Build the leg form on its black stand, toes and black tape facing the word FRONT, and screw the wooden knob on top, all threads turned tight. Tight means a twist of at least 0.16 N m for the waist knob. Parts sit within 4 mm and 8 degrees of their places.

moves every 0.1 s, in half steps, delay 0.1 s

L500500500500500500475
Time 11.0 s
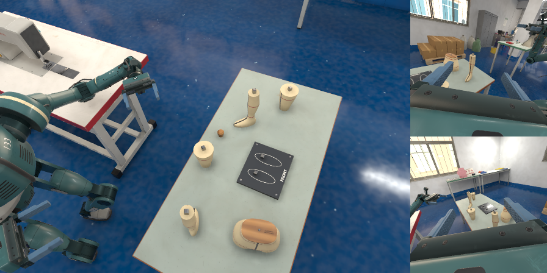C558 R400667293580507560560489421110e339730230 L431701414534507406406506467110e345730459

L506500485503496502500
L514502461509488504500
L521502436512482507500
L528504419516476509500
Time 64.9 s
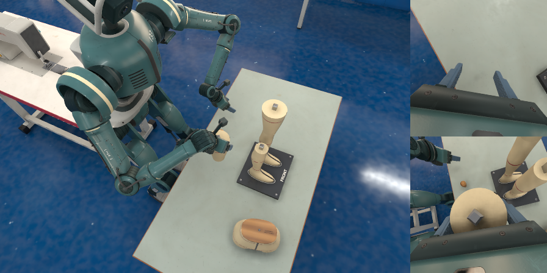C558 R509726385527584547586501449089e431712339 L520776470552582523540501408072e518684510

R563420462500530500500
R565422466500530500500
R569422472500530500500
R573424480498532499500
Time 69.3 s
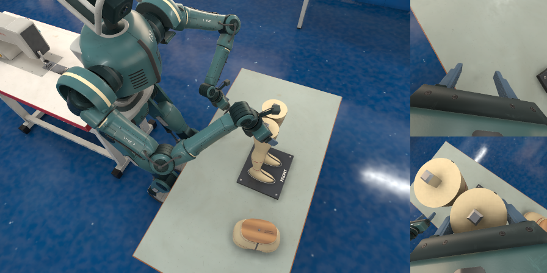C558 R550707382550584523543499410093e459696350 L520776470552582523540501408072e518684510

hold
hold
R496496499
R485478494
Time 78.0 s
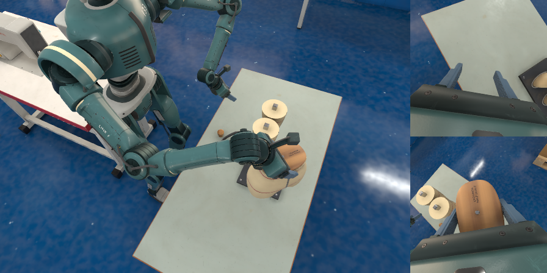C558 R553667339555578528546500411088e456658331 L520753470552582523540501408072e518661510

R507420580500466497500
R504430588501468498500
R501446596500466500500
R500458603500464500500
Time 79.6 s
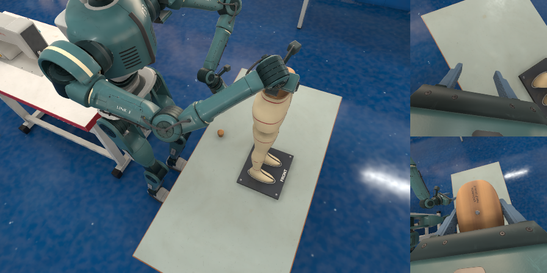C558 R553656394527578556590499457088e473648353 L520753470552582523540501408072e518661510

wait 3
R498494499
hold
hold
R498496499
hold
R498496499499498502500
R498498499496498502500
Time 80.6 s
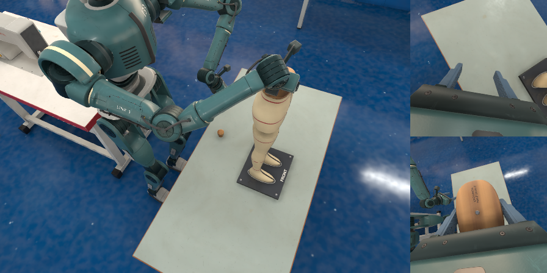C558 R553655393526579556591500458088e473647353 L520753470552582523540501408072e518661510

R498500499493498502500
R498504499
R498504499500500500500
R498506499
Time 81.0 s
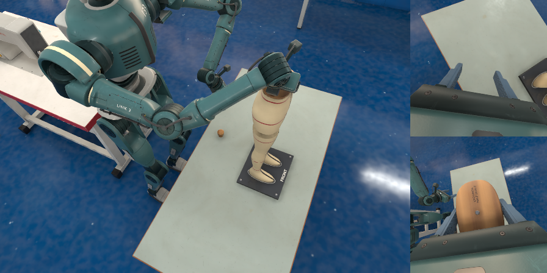C558 R553657393525580554591499458088e473647353 L520753470552582523540501408072e518661510

R498506499
R498506499
R498508499
R497508500
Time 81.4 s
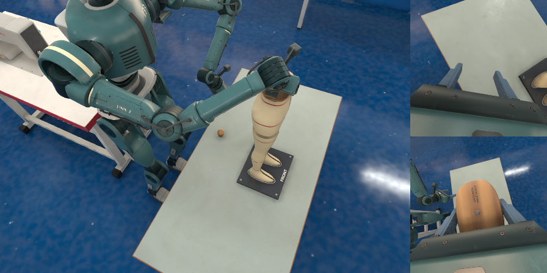C558 R553659393525580554591499458088e472648353 L520753470552582523540501408072e518661510

R499508502
R500506500
R498506499
R497506500
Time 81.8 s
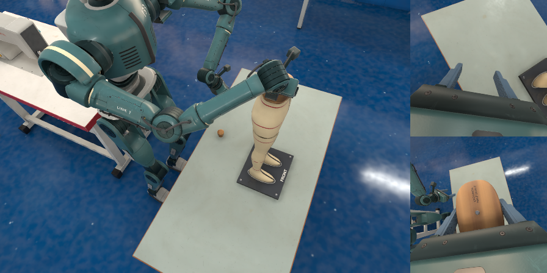C558 R553662393525580554591500458088e472650353 L520753470552582523540501408072e518661510

R498506499
R500506500
R498504499
hold
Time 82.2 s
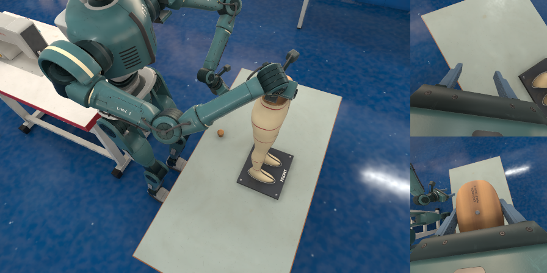C558 R553663393525580554591499458088e472651353 L520753470552582523540501408072e518661510

R498500499
hold
hold
R498496499
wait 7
R500500500500500500520
hold
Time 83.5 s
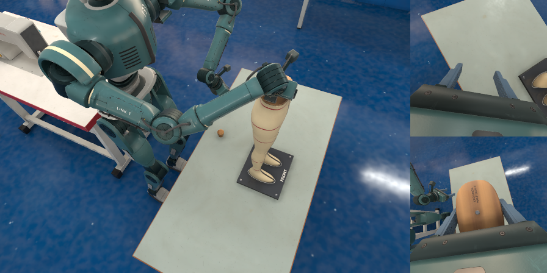C558 R553663393525580554591499458089e472651352 L520753470552582523540501408072e518661510

hold
hold
R498496496 L506496499500500500493
R492478484 L526480492
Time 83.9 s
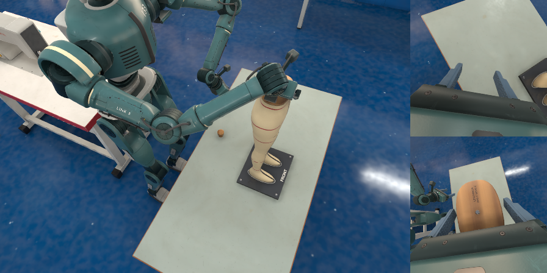C558 R553663393525580554591499458108e472651352 L520753470552582523540501408071e518661510

R481460468 L549462482
R464450455500502500500 L564452475500502500500
R446452449 L570446473500504500500e516456502
R426464445500504500500e456510429 L578440473500504500500e516452502
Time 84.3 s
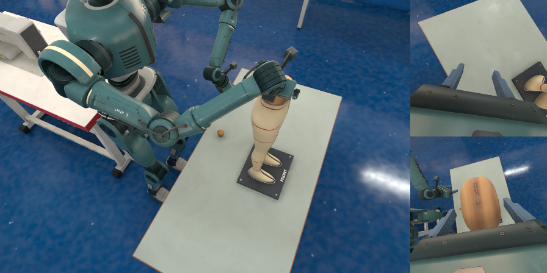C558 R547655386526580554591499458108e469650345 L531745466552582523539501408065e520653511

R411478446499506502500e437510410 L583436470500506500500e513452502
R402490447499506502500e424508405 L586436469500506500500e512456501
R398498449500506503500e418514416 L587434468498506499500e511458496
R397504450500510503500e412518427 L587434468498508499500
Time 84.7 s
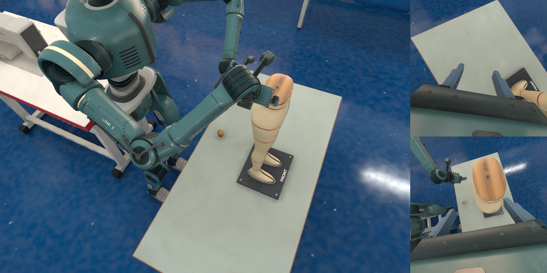C558 R528651374528580552589499454108e454652326 L549731460553582520535501406065e523644511

R397506450499512502500e401508428 L585434466500512500500
R398506449499512502500e395506436 L584434468501514498500
R398508446500514503500 L584432465501518498500
R401510446500516503500 L581432466500522500500
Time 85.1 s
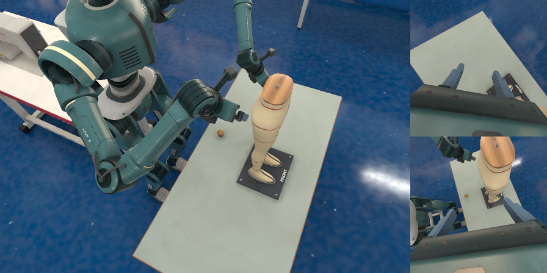C558 R507651363532581549584499446108e432654313 L567717453555582516526501404065e525636509

R402510444500516503500 L574438468498526499500
R400510443500516503500 L558448473500530497500
R404510445500518503500 L536464479501534498500
R410510450500518500500e369480492 L515480486500534500500
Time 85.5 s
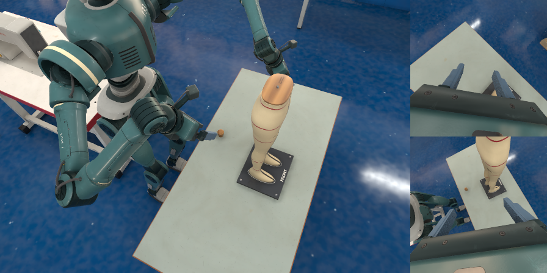C558 R486653351537581545577500436108e406653306 L581705447558582504507501400065e525631510

R414508451500516500500e362470501 L500492493498532499500
R428508459500512503500 L487502498498530499500
R444506468500510503500e412470514 L479508502501528498500
R452506474499510502500e450516520 L475514504500526500500
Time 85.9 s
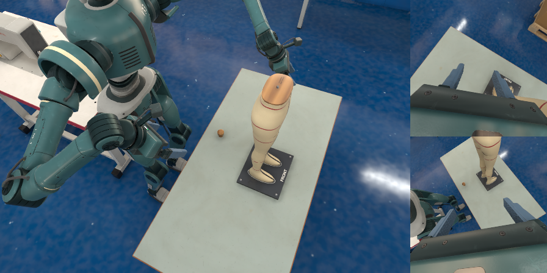C558 R470655342542581540569501427108e381647307 L580704445557581490483500401065e523630516

R456506475499510502500e469542522 L464520505500528500500
R459506474499508502500e479548522 L450528510500532500500
R467504480499506502500e487536518 L435538514498536499500
L427544518498538499500
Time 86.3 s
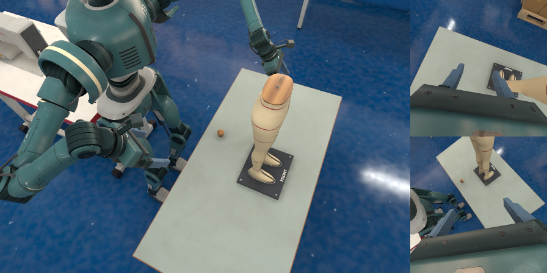C558 R461656336544582537564500423108e376656312 L571709447554581478462501408065e518632524

L421548518500538500500e470510543
R501502498 L416552519500538500500
L414554518500538500500
L410558520500540500500e462530541
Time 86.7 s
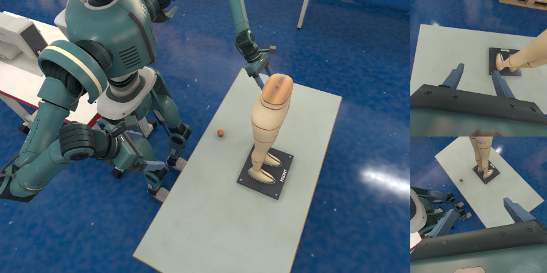C558 R460656336544582537563500423108e376656312 L554719450546581463437500422065e511635533

L412558517498540499500e460538537
L412560517498538499500e462538531
L418556516499536502500e468532523
L426552515499532502500e471530518
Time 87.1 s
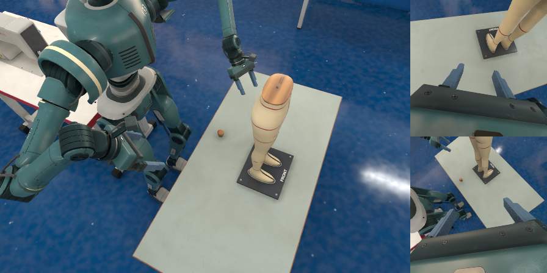C558 R460656336544582537563500423108e376656312 L535732454534580451418500443065e503643540

L432552511500530500500e471534516
L430556507500530500500e470540513
L425564506500532500500e472544507
L423574502500534500500e478550499
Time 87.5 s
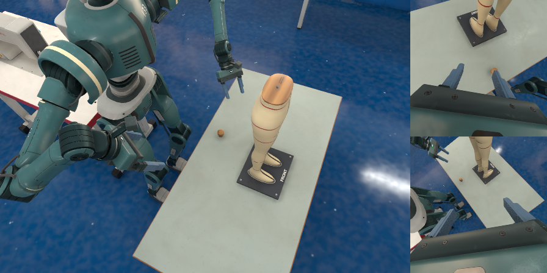C558 R460656336544582537563500423108e376656312 L520743456522580444407500463065e497651542

L426580495499532502500e484558488
L438580486499526502500e488562479
L455576476500520500500e490564470
L476562472500512500500e494556468
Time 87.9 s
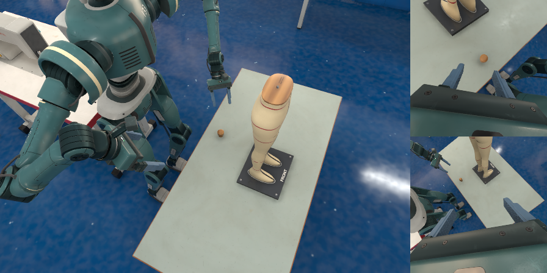C558 R460656336544582537563500423108e376656312 L506760454509580440401500484065e494664538

L492546474e495544474
L500526483
L500510493
hold
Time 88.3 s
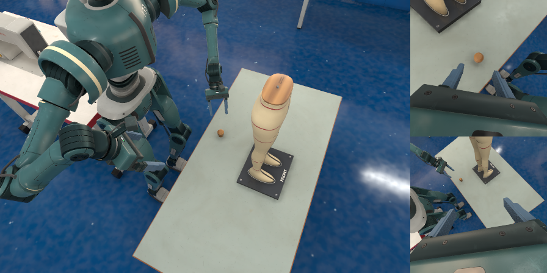C558 R460656336544582537563500423108e376656312 L504768449507580440401500487065e494670534

hold
hold
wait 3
L502522484
L505546466e491546466
